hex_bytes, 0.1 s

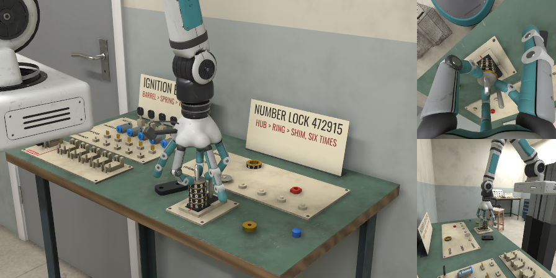R -31 523 1136, 0 100 0, 67 0 75, 30, tips 0 -23 133, 93 -30 143, 14 18 133, -14 18 132, -98 -32 141. Base. Camera 593, -1 35 94, 100 1 0

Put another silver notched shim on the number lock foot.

8067F77FA800800800CA48007F080780080080080380D802800800800800800800800800800
